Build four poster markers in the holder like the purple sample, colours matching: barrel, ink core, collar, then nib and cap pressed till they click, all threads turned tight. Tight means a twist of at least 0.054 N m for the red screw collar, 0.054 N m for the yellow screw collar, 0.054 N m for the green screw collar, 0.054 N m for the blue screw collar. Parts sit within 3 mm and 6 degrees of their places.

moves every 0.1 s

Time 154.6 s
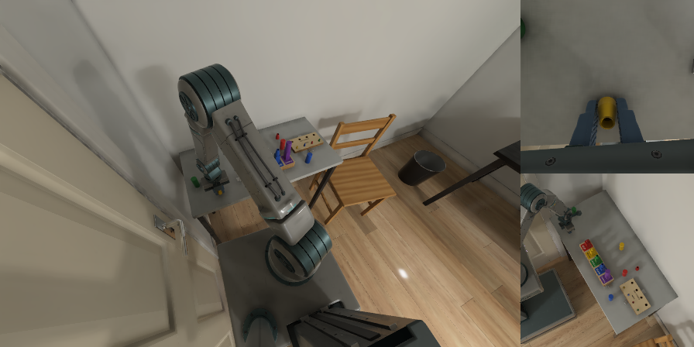C556 R453689353500600500591500542021e479549330 E481555

R518469514498463502500
R522471517498454502500
R523475517498451502500
R522479516498451502500
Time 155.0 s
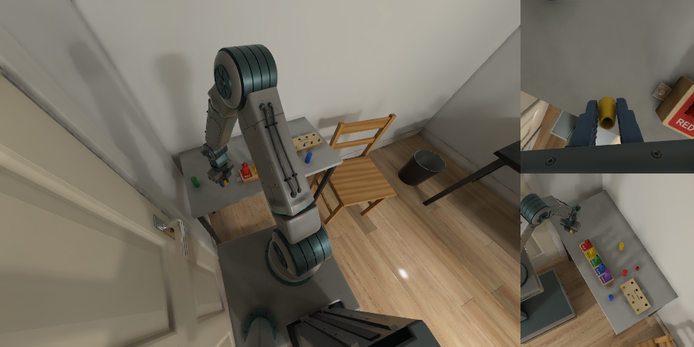C555 R461676359498600497549503587021e497542334 E481555

R522481516497451501500
R521482515497450500500
R520482515497450500500
R520482514498451500500
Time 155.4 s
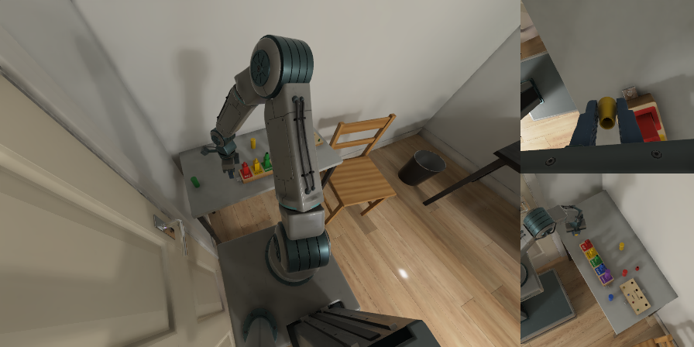C555 R470668366502600493480507598021e513541338 E481555

R521483515498451500500
R521483515498451499500
R521483515498451499500
R521482516499451498500
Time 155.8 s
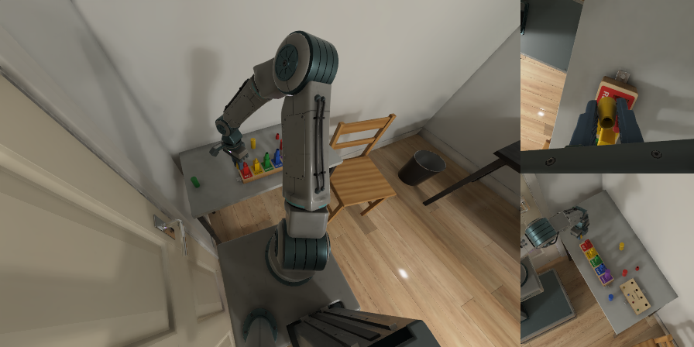C556 R478661371508599493428510568021e524541339 E481555

R522483517499451498500
R524484518499451498500
R526487520500451498500
R527496522501452498500
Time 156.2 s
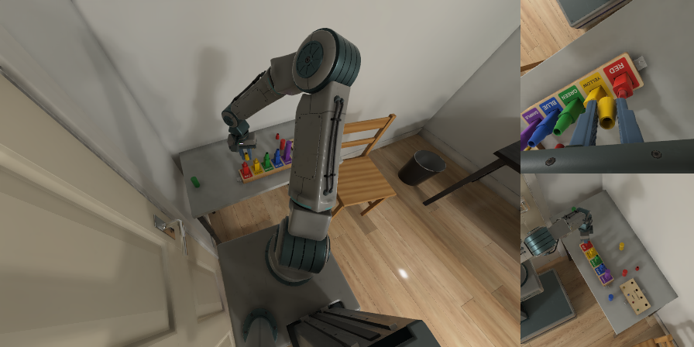C556 R487655378514599499401514505021e533540338 E481555

R525506521501456498500
R517516514501466498500
R508519507501476499500
R502514502500488500500
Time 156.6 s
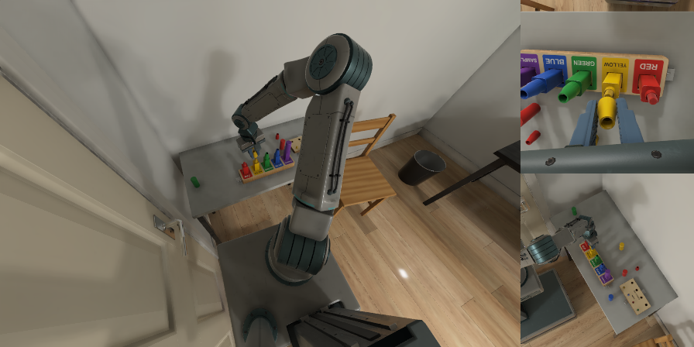C555 R496659385515599509416517449021e539543340 E481555

R501505501500496500500
hold
hold
R500505499
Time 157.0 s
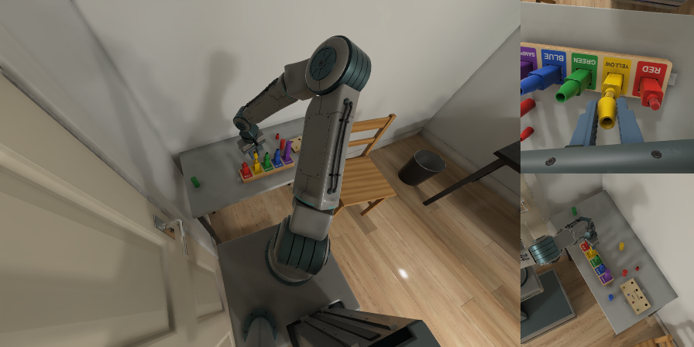C555 R496660385514599509418517446021e539544341 E481555

R500511499501500499500
R500513499
R499511499
R500509499
